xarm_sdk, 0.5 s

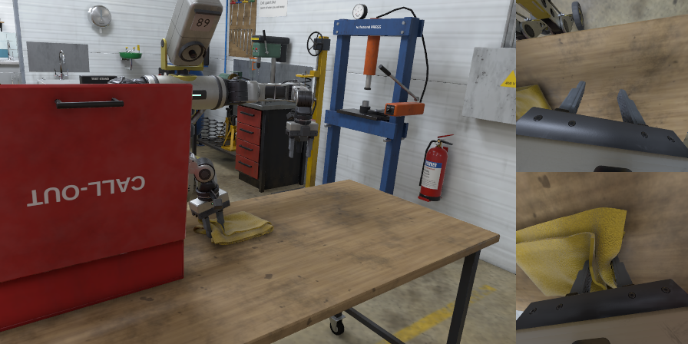R 416 -61 19, -1 22 -98, 7 -97 -22, 35. L 290 369 193, 0 0 -100, 33 94 0, 59. Base. Camera 1470 -650 573, -78 55 -28, 56 83 5
right.set_servo_cartesian([415.6, -60.6, 18.7, -167.4, -0.1, 4.2])
right.set_gripper_position(268)
left.set_servo_cartesian([289.6, 368.7, 193.4, -180.0, 0.3, 160.7])
left.set_gripper_position(456)
base.move(0.0, 0.0, 0.0)

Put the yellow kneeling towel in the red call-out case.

right.set_servo_cartesian([414.7, -55.9, 16.5, -166.9, -0.3, 4.2])
right.set_gripper_position(245)
left.set_servo_cartesian([290.0, 368.9, 193.2, -180.0, 0.2, 160.7])
base.move(0.0, -0.1, 0.0)
